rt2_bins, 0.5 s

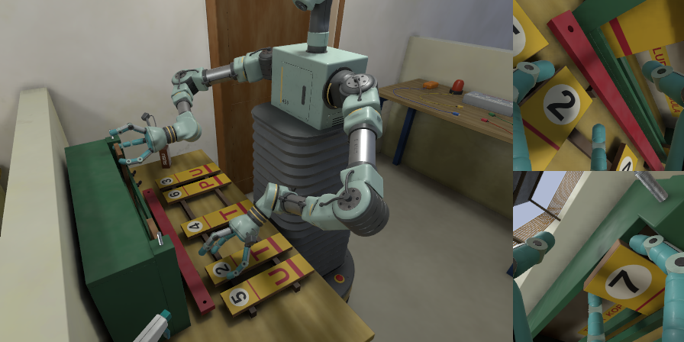R 651 -196 294, 100 -1 -3, -4 -14 -99, 86, tips 0 -59 147, 41 22 149, -42 19 149. L 518 213 93, 82 -1 -57, 57 -1 82, 102, tips 0 59 147, 51 -30 147, -51 -29 146. Base. Camera 729 764 764, -44 -71 -55, -85 53 0

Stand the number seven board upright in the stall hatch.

0 127 128 128 128 128 128 94 128 125 128 144 133 130 111 131 130 135 129 105 128 128 128 72 128 128 128 128 128 128 128 128 128 128 128 128
